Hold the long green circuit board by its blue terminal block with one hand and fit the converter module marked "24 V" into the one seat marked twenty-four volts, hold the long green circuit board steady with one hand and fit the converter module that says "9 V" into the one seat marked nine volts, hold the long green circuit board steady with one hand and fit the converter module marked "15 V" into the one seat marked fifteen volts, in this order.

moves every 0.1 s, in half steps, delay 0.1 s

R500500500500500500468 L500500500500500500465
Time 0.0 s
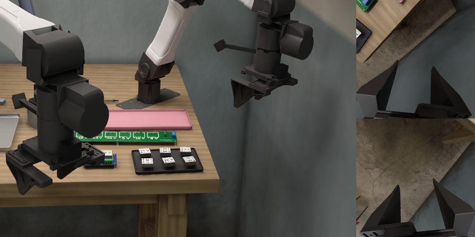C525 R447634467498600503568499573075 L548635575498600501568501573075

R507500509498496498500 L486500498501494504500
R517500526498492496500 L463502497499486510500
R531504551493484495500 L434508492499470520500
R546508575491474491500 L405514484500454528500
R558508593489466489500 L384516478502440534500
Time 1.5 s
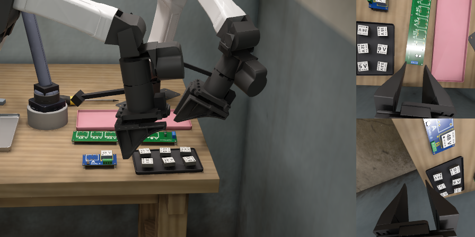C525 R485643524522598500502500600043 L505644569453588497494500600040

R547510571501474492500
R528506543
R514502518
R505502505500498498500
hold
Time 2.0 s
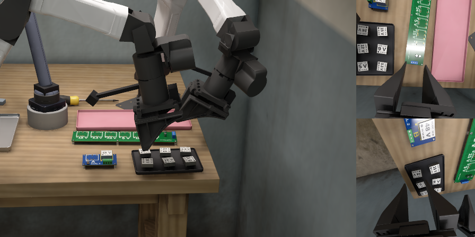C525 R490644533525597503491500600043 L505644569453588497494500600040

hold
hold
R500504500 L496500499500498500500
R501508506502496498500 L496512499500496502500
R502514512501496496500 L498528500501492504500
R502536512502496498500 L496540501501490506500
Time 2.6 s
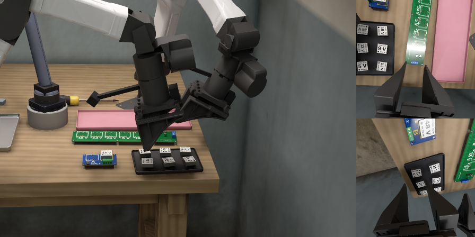C525 R491645534527596503491499600043 L505646569453588496492500600040

R499550510502496500500 L494546501503490506500
R499550506 L496546502503490506500
R497546506 L499540504
R495540507 L498530502
R495534505 L498522500500498502500
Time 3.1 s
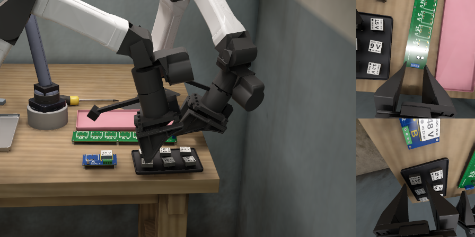C525 R491653534529596504490499599043 L504654569452587494488500599040

R496522502501498504500 L498512500
R498512500500500502500 L498506500500500500500
R498508500
hold
R496508502 L498502502
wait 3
R496506502502500502500
R496508502
hold
hold
R498506500500500500500
hold
hold
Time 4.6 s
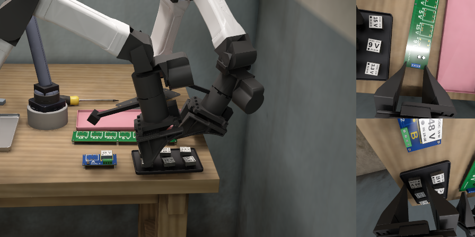C525 R492654534529596504490499600043 L504655569452588494488500599040

hold
R498504500500500502460 L498502502500500502460
R498502500500500502460
R498502500500500500466
R498502500500500500500
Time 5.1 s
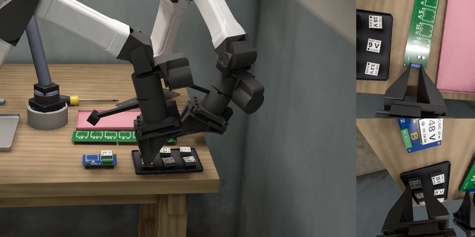C525 R491655534528596504490499600024 L504655569452588494488500599019

R500500500
R500486500500500498500
R501470504500498498500
R491454509502490498500
R482442520501478496500
R462448535499460496500
R442466548498442498500
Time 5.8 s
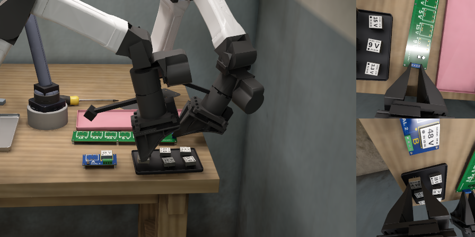C525 R488650536527596506482499598024 L504655569452588494488500599019

R426486552498430502500
R422496552499426504500
R430498553499424504500
R436496555498424502500
R449496557500424500500
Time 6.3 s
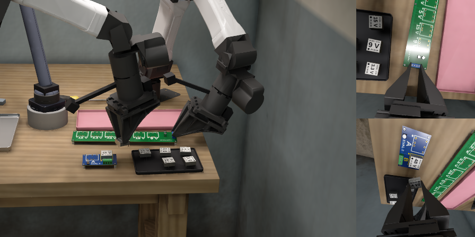C525 R474648548519597517433500574024 L504655569452588494488500599019

R459496560502424500500
R470500566502422500500
R477502570502424500500
R485504570504426499500
R495506569506432499500
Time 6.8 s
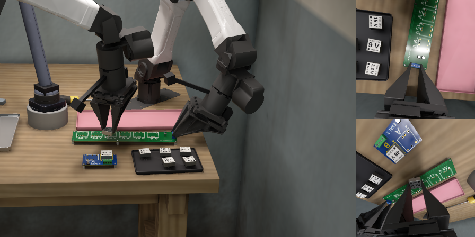C525 R467648562506597525403500523024 L504655569452588494488500599019

R503510558506448497500
R506514544504464498500
R501520526502480500500
R498520512502490502500
R501510506502498500500
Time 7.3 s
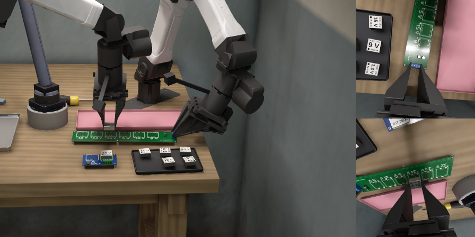C525 R467651571499596528400501492024 L504655569452588494488500599019

R500502502
hold
R496502501
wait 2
R495512505500500502500
R493522509501500504500
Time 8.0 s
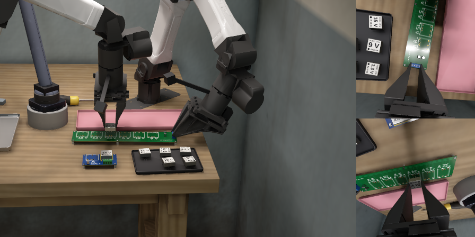C525 R467651571500596529400502492024 L504655569452588494488500599019

R493524507
R493522505
R494512503500500502500
R498506500
hold
R496504502
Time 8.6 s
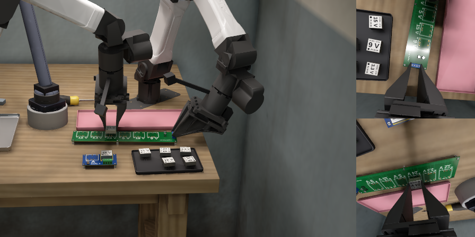C525 R467652572500596529400502492024 L504655569452588494488500599019

R496504502
hold
hold
R499506506502498502500
R500506512
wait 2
R501504504
R500502502500500500500
R500502502
hold
R500502502
hold
R498506502
R492524497497500504500
R485544490493500509500
R478556485492500513500
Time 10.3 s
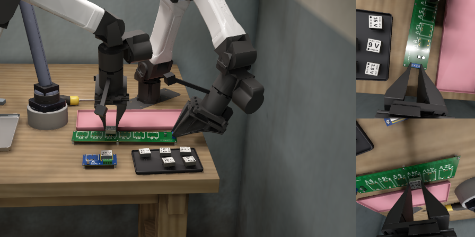C525 R467653572500596529400502492024 L504655569452588494488500599019

R469564480488500518500
R463572477487500522500
R458578471485500524500
R454582472483500526500
R452586470481500527500
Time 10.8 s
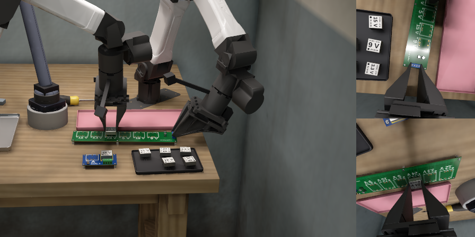C525 R467654572499596529400502492024 L504655569452588494488500599019

R450588468481500529500
R445592465480500531500
R441590465480500531500
R441594461478500533500
hold
R439594461
hold
hold
R458570473485500524500
R476544483492500515500
R491512495497500504500
R502484504502500498500
R506480503503500496500
hold
R505480505
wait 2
R498502500500500500500 L498502500500500500500
R492518499499500504512 L498500500500500500521
R494520497
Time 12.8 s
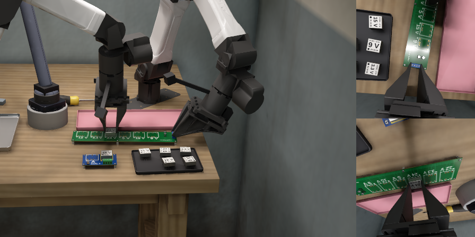C525 R467654572499596529400502492025 L504655569452588494488500599019

R496516497
R496506499498500502500
R498496500500500502500 L498498500
R500482500500500500500 L500486498498500498500
R502464504502500498500 L501470496
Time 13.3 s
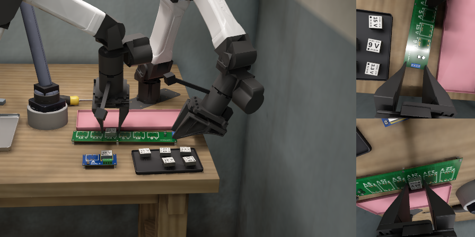C525 R467654572499596529400501492036 L504655569452588494488501599040

R502448504501508496500 L499452492499500494500
R499440506499518494500 L498440484502502488500
R490448501497538494500 L494446470507504475500
R482464500495554495532 L492462457511506462503
R476480499495566495500 L490488441514506450500
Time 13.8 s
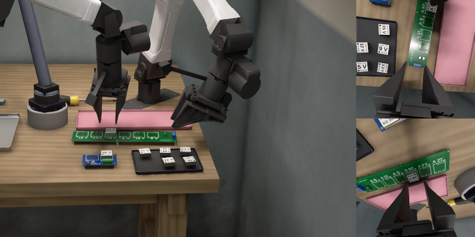C525 R465646572506596526401502513049 L503646565464593499490497599040

R471494496497572494500 L489506427512504440500
R469500492499576494500 L488510419506500435500
R469498492503576492500 L488510421498498438500
R471494494507576489500 L488506439494498450500
R473494493509576489500 L490504455492498467500
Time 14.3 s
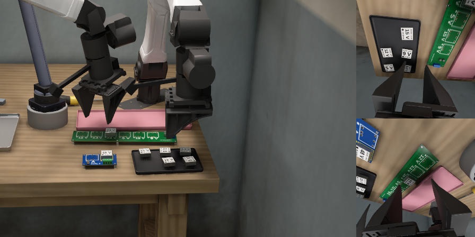C525 R458646570523596517426506567068 L500647549510599502489499599043

R473494493512574486500 L493502475496498482500
R473496491514574486500 L496500488
R471498492516572486500
R475498493518566486500
R479498497517552488500
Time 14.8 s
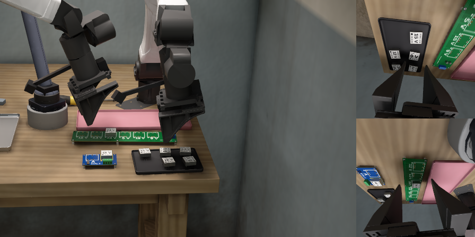C525 R452645569539591509475501597068 L499647547517599501489501599043

R486498498511536491500
R494500497505520495500
R498502496
hold
R500500498
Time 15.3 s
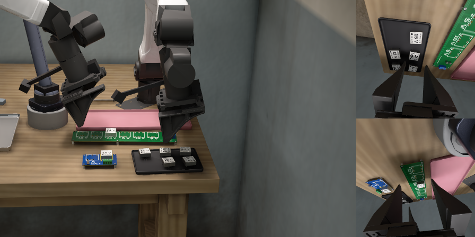C525 R450646568543590507491497600068 L499647547517599501489501599043

R500500498
hold
R500502498 L499502496
R501516496498502500500 L496516497500500500500
R501532494498504500500 L492534497
R501546494496504501500 L490548499
R501552492496506501500 L490552499502500502500
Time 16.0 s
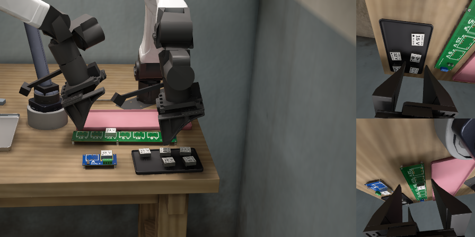C525 R450650568543590507492497600068 L498650546517599499489503599043

R501550490 L492544499
R499542494 L494534501
R499532494 L498520502500500500500
R499524496 L502508502
R499514496498500500500 L500504502
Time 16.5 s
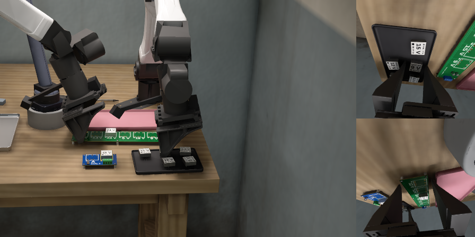C525 R451656568543590506493497600068 L499655545517599499489503599043

R500506498500500500500
R498504498
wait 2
R498504496500500500460 L498502502500500500460
R498504496500500500460 L498502502500500500460
R496504499500500500460 L500502502500500500465
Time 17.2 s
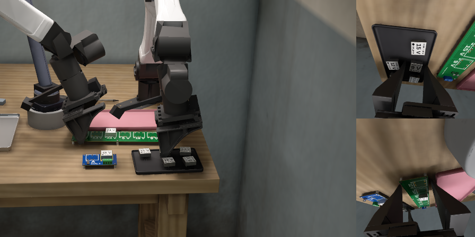C525 R451657568544590506493497600055 L498655545517599499489503599035

R496504499498500500490
R498504496498500500490 L500494502
R498504496498500502490 L502480498498500500500
L501464496498506500500
R496506499 L501450494496514501500
L501446492494528503500
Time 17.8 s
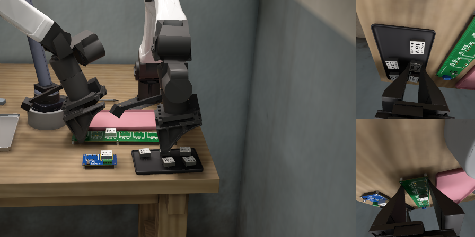C525 R451657568544590506492497600054 L499653546516599500490501600024

L499454490492546503500
L493470495492562503500
L485486508496574502500
L482492518496578502500
L481496529496578501500
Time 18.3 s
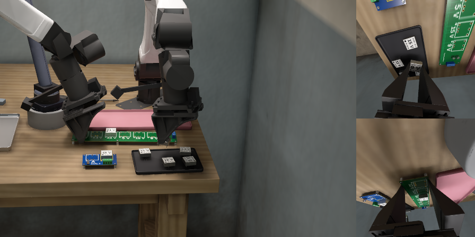C525 R451657568544590506492497600054 L497648546512599492533503594024

L479496537496580501500
L478498545494580499500
L479498555492578499500
L480500565492578497500
L481500569492576497500
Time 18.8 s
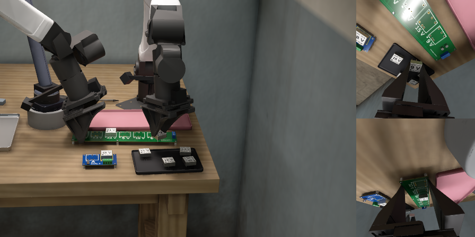C525 R451657568544590506492497600054 L493648557505599484582505557024

L481504571491572495500
L484508565491562495500
L488512550494546497500
L492518529496528499500
L494522515500514500500
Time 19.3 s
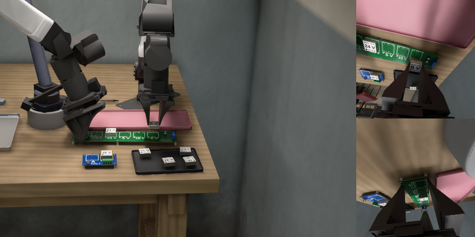C525 R451657568544590506492497600054 L490650571500598479599503513024

L497518506502506502500
L500506502500502502500
L500502500500500500500
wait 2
L502510500502496500500
L504516499502494502500
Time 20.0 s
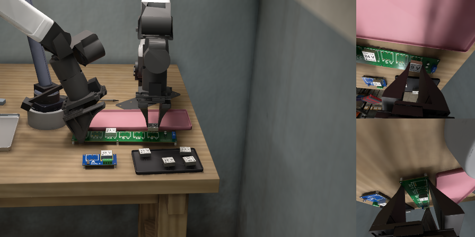C525 R451657568544590506492497600054 L490652572499598479599503511024

L502520500
hold
L500508502502498500500
L500502500
L500502500500500500500
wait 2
L501518508504500499500
L500532516508500501500
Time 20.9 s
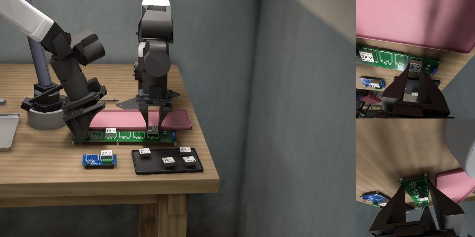C525 R451657568544590506492497600054 L490654571499598479599503512024

L501540524512500500500
L498544533516500502500
L499546538520500501500
L498548545522500501500
L496550547524500501500
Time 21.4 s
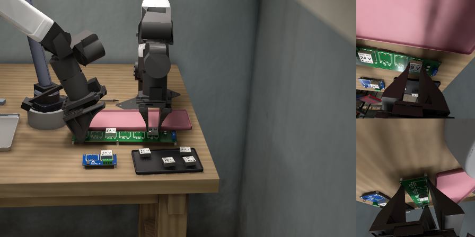C525 R451657568544590506492497600054 L490655572499598479599503512024

L496552551525500503500
L497554555527500503500
L495552559529500502500
L496556563531500502500
L496558567
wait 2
L498542547522500501500
L499526526514500500500
L503506508504500501500
L505488493496500501500
L505484489
L505484489496500499500
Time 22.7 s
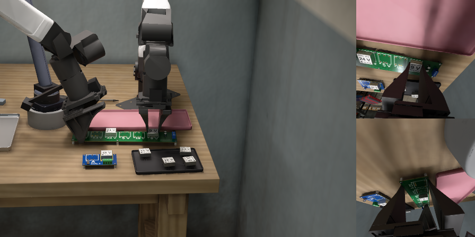C525 R451657568544590506492497600054 L491655571499598479599504512024

hold
R496506497498500502500
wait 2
L502500498500500500500
L499510504504500501512
L499512504
L500510502502500500500
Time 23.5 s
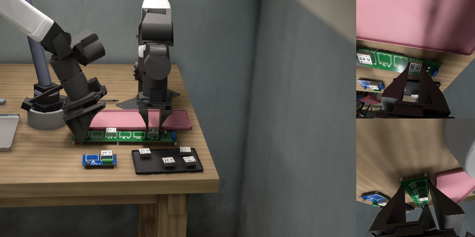C525 R451657568544590506492497600054 L491655572499598480599503512034

L500502500500500500500
L500494500498500500500
L502482500
L501468496496500499500
L496458486498498498500
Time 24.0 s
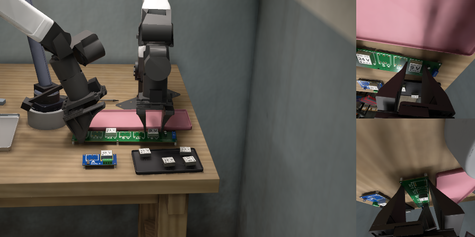C525 R451657568544590506492497600054 L491655572499598480599503512036

L496454470498494498500
L490460441496490499500
L487472413496486499507
L484484391494484499500
L484490387492482499500
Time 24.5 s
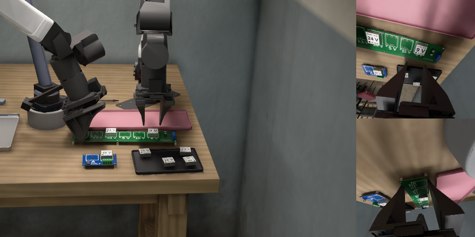C525 R451657568544590506492497600054 L489647562501597477598503517043

L485494411494484499500
L488496441498488498500
L494498469
L498498486498498500500
hold
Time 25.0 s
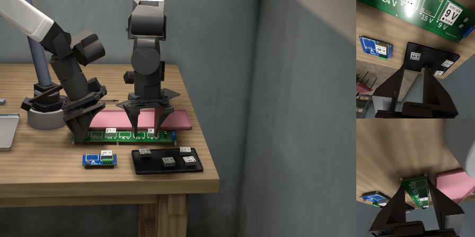C525 R451657568544590506492497600054 L487645545504596474596504527043

hold
hold
L498518500500498502500
L496538501
L494552503
L498556502502498502500
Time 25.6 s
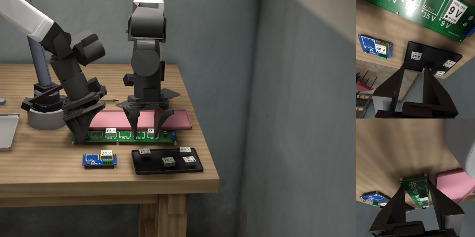C525 R451657568544590506492497600054 L486648544503596472596505527043

L498548502
L494536503
L499520504
L500508502500500500500
hold
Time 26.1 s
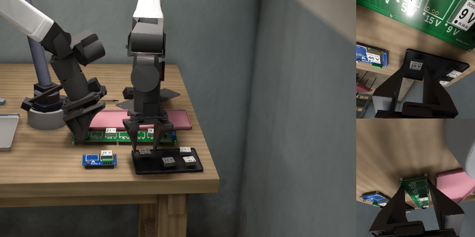C525 R451657568544590506492497600054 L486654544503596472596505527043

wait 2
L499506504502500500460
L499506504502500500460
L501506504502500500466
hold
L498496500500500500500
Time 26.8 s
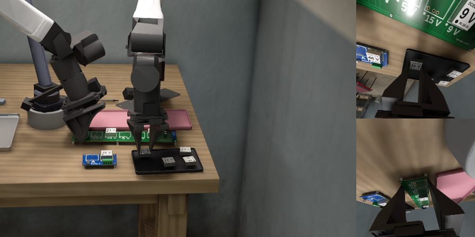C525 R451657568544590506492497600054 L487655544503596472596505528024

L498478496498500500500
L495466505498502500500
L490456519498506500500
L485454542496512501500
L478460567494518501500
L478478596496522501500
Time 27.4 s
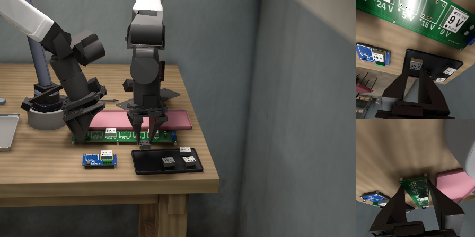C525 R451657568544590506492497600054 L485648548502596471597505524024

L478498610498522500500
L480514599500520500500
L485518572500514500500
L491520541500510500500
L495522523502506502500
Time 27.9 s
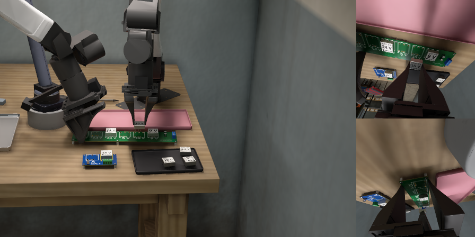C525 R451657568544590506492497600054 L482649569499596471599504511024

L497518510
L500506502500502500500
L500500498498500500500
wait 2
L502510500500500500500
L506516499502498500500
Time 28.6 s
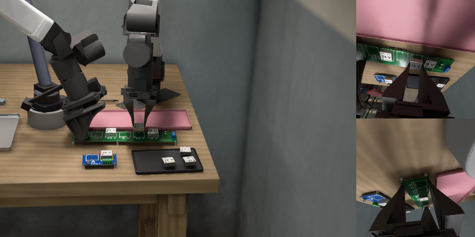C525 R451657568544590506492497600054 L482651570499596472599505511024

L506518499
L506516501502498500500
L504510501500498500500
L502504500500500498500
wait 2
L503520510504500499500
L503534520510500499500
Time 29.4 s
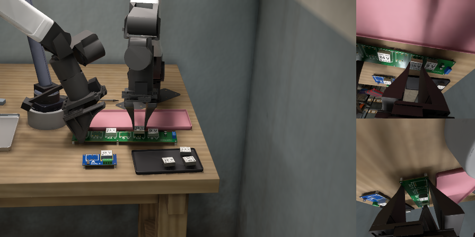C525 R451657568544590506492497600054 L482653570499596472599505511024

L502542530514500498500
L503544540520500497500
L504548548524500497500
L505552554526498497500
L506554560528498496500
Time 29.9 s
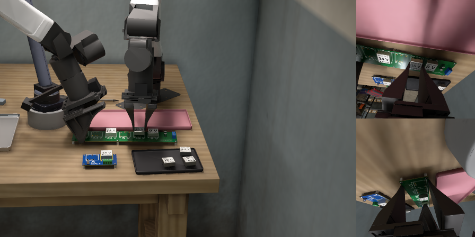C525 R451657568544590506492497600054 L482654570498596472599505510024

L506556566532498498500
L507558572534500498500
L506556576536500497500
L504558582538500495500
L505562586540500497500
hold
hold
L505544558528500496500
L504528534516500498500
L504506512506498499500
L501486494496500499500
L501482492494500499500
hold
L501484492
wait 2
R496504499 L502500500500500500500
R498502498500500500514 L501512508504500499510
R498502498 L501512506504500499506
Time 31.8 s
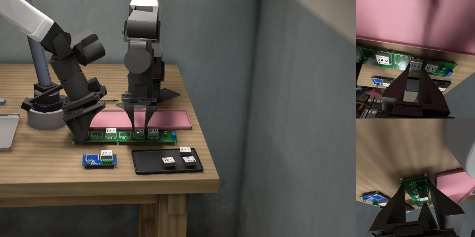C525 R451657568544590506492497600054 L482654570498596472599505511024

L502510504
L500504502502500500500
R498498498 L500496500500500500500
R498484500 L502484498498500498500
R498464502502500498500 L501472496496500499500
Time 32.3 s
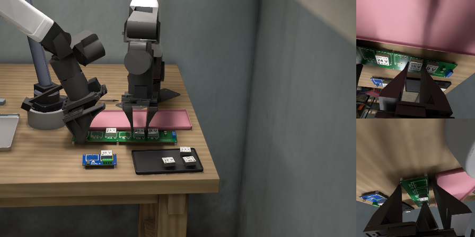C525 R451657568544590506492497600068 L482655570498596472599505511030

R500440502 L505450495
R499420504 L506434497494500501500
R484414500 L513426508
R471420494 L520428518496500501500
R468438488 L521442520
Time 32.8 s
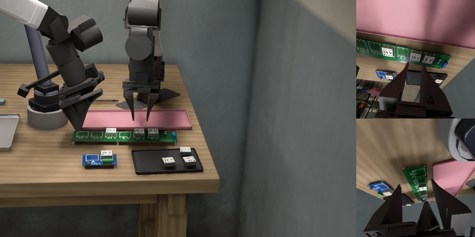C525 R448644567544590506492497600068 L483644572499596471599505511030

R476454489 L514458516
R489470495 L507476509
R498480500
R502486502501502496500 L502490498
hold
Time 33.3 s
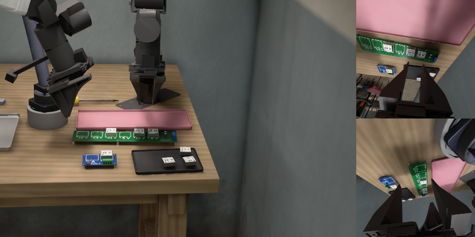C525 R443638565543590506492497600068 L486638575499596471599504511030

hold
hold
hold
hold
hold
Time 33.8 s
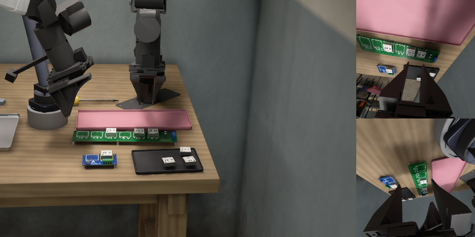C525 R443638565544590506492497600068 L486638575499596471599504511030

hold
hold
hold
hold
hold
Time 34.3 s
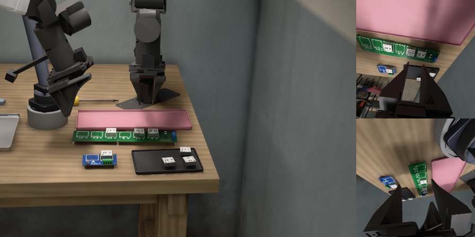C525 R443638565544590506492497600068 L486638575499596471599504511030

done
